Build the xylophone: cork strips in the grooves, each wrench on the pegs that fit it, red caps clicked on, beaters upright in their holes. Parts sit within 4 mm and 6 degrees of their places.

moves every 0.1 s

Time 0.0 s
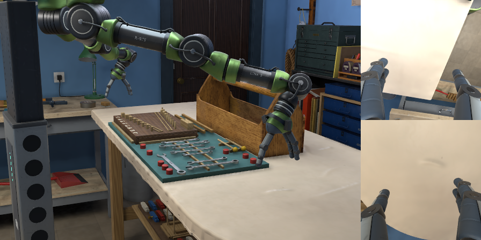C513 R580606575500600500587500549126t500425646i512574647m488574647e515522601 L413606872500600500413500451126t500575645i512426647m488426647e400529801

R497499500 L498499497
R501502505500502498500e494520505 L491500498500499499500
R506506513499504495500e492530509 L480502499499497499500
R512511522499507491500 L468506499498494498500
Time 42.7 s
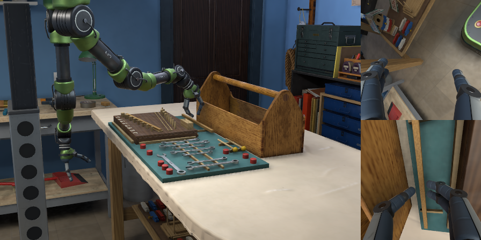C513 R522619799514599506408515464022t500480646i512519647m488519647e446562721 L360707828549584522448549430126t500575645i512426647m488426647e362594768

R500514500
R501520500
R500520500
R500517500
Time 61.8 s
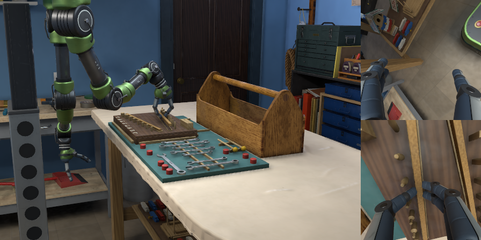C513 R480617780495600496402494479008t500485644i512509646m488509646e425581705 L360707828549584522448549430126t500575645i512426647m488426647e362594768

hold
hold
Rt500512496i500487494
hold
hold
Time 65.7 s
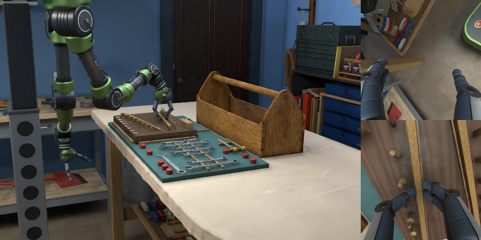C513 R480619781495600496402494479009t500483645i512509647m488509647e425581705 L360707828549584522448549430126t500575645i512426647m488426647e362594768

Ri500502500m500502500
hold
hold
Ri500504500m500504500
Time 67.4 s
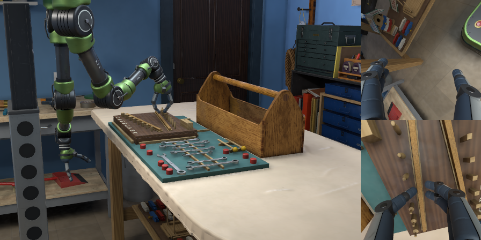C513 R480611781495600496402494479016t500483645i512516647m488516647e426580707 L360707828549584522448549430126t500575645i512426647m488426647e362594768

hold
R500497499 L500497499
R500490499e500491500 L500491499e500491500
R500481499e500482500 L500481499e500482500
R499471499e500474500 L499472499e500474499
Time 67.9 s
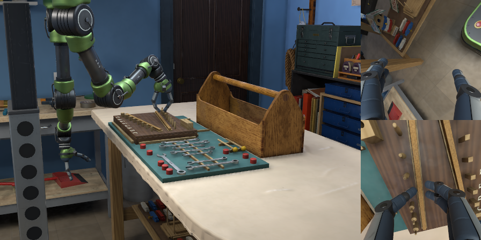C513 R480608781495600496402494479016t500483645i512516647m488516647e426578707 L360705828549584522448549430126t500575645i512426647m488426647e362592767

R499466498e501471501 L499466499e501471497
R499466498e501471501 L499466499e501471497
R499468498e500471501 L500468499e501471498
R500475499e500472499 L500475500e499471504
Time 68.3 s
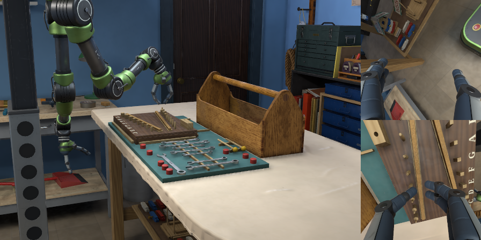C513 R480598781495600496402494479016t500483645i512516647m488516647e426569707 L360695828549584522448549430126t500575645i512426647m488426647e363583766

Re499479499 L500484499e498478506
hold
hold
L499499499
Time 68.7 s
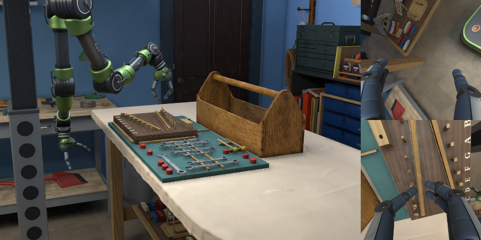C513 R480595781495600496402494479016t500483645i512516647m488516647e426564707 L360691828549584522448549430126t500575645i512426647m488426647e362578768

hold
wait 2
R501499493501506500500t500497500i500502500m500502500
R504499486501514500500
R508501475501527500500t500498500m500502500
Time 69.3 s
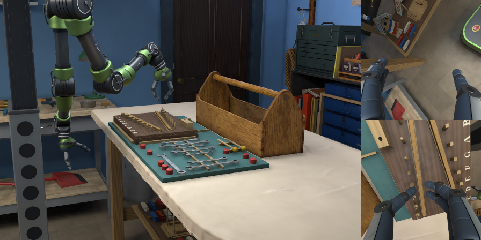C513 R481594780495600496401494484019t500481645i512517647m488517647e426564707 L360691828549584522448549430126t500575645i512426647m488426647e362578768

R513502468501537501500
R518504464502546502500
R523504463504550503500
R527504466508552505500 L500499499
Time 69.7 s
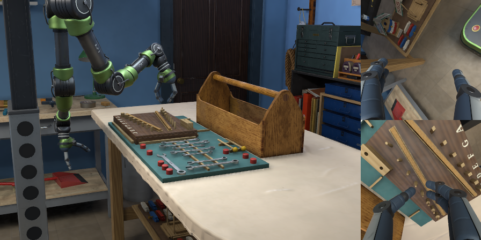C513 R485596770492600502404492528020t500481645i512518647m488518647e428565704 L360691828549584522448549430126t500575645i512426647m488426647e362578768

R531504468512552506500
R534505471516551507500
R535505472520549507500
R533505471523548506500
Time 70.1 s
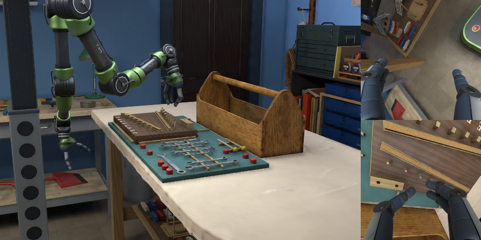C513 R496597761492597522434478572020t500481645i512518647m488518647e434565700 L360691828549584522448549430126t500575645i512426647m488426647e362578768

R531505468525548504500
R525506462525548503500
R519507456524548502500
R512507448523549502500
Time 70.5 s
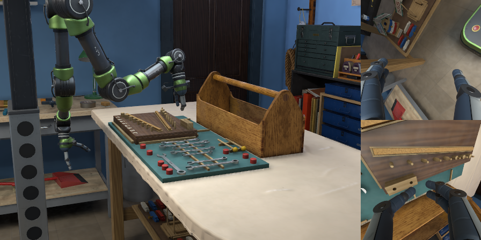C513 R504599753504589546472457586020t500481645i512518647m488518647e433569688 L360691828549584522448549430126t500575645i512426647m488426647e362578768

R506507442521550502500
R501507438518551502500
R498508437515552503500
R498508438512553503500
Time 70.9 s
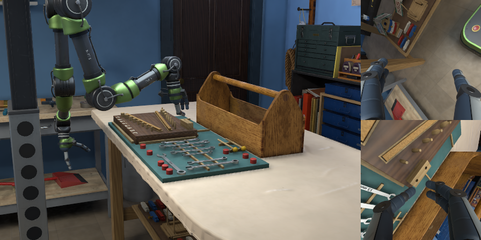C513 R507601736531577555519438576020t500481645i512518647m488518647e421575675 L360691828549584522448549430126t500575645i512426647m488426647e362578768

R499509440511553504500
R503509443509553504500
R506509446508553505500
R510509448507554506500
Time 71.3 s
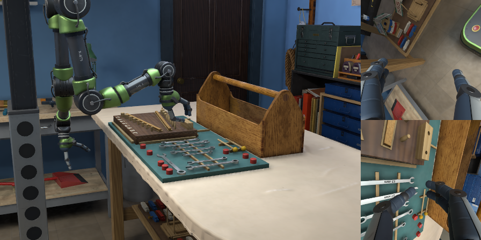C513 R509604715558573536561432540020t500481645i512518647m488518647e412577668 L360691828549584522448549430126t500575645i512426647m488426647e362578768

R514509450507554507500
R516510452507554508500
R518511453508553509500
R518511453509553511500
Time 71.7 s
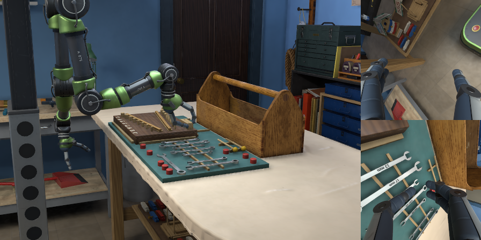C513 R514608699564577505577437493020t500481645i512518647m488518647e413577668 L360691828549584522448549430126t500575645i512426647m488426647e362578768

R518511453510552512500
R515512453511552513500
R513513454512551514500
R510514457513548518500
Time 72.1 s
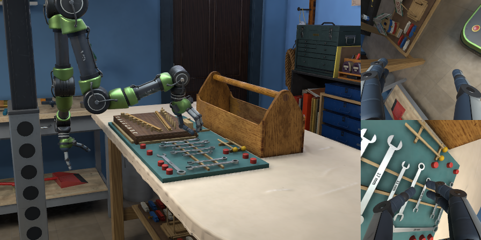C513 R519612684548586482567451445020t500481645i512518647m488518647e421576668 L360691828549584522448549430126t500575645i512426647m488426647e362578768

R508514460515544522500
R507513468515536523500
R505512475515528522500
R504510483513519517500
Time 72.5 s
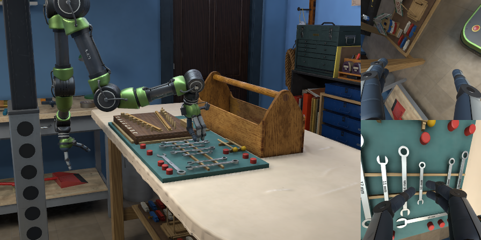C513 R521617673518597482545475414020t500481645i512518647m488518647e434572665 L360691828549584522448549430126t500575645i512426647m488426647e362578768

R502509488510512512500
R501506493507507508500
R500505497504503505500
hold
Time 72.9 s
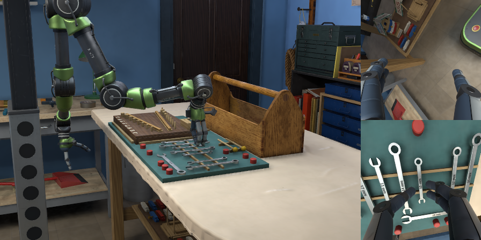C513 R522619670505599490537489408020t500481645i512518647m488518647e439570663 L360691828549584522448549430126t500575645i512426647m488426647e362578768

R499501500
hold
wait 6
R499500501
hold
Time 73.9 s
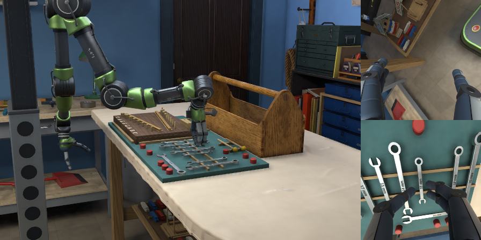C513 R522620670504599490537490408020t500481645i512518647m488518647e440570663 L360691828549584522448549430126t500575645i512426647m488426647e362578768

hold
hold
hold
R499507498502501501500
R499515496504501501500
